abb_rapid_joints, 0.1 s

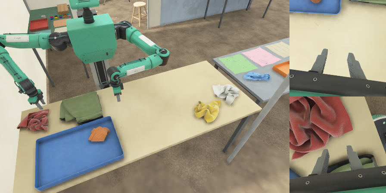R joints 50 104 -85 129 78 -56 137, 301 -494 890, 1 6 -100, -95 32 1, 40. L joints 79 27 -83 106 82 -94 -16, 526 54 999, -1 0 -100, -100 7 1, 45. Torso joints 689. Base. Camera 1391 -37 1870, -66 22 -72, 33 94 -2
T_ROB_R: MoveAbsJ [49.8,103.6,-84.6,128.5,77.6,-55.7,136.9], vmax, fine, tool0;
T_ROB_R: g_MoveTo 40.2;
T_ROB_L: MoveAbsJ [79.4,26.8,-83.5,106.1,81.6,-94.2,-15.6], vmax, fine, tool0;
T_ROB_L: g_MoveTo 44.9;
Set_torso [689.1];
Set_base [0.0,0.0,0.0];

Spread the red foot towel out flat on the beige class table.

T_ROB_R: MoveAbsJ [47.5,103.0,-87.7,128.4,71.6,-52.8,147.2], vmax, fine, tool0;
Set_base [0.0,-0.2,0.0];
